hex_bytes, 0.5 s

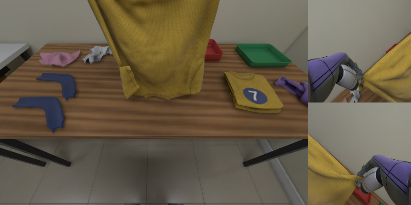R 140 0 352, -6 97 25, -21 -25 94, 0, tips 19 47 122, 21 61 127, 4 49 122, -13 49 122. L -157 -2 352, 6 97 25, -20 25 -95, 0, tips 20 -50 120, 21 -62 127, 4 -49 123, -13 -49 122. Base. Head 0 52. Camera 436, 0 78 62, 100 0 0

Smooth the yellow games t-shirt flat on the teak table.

8217AE4FD719818791FFF80080080080080080080080080080080080085C8545048EA824868FFF800800800800800800800800800800800800800800800800800
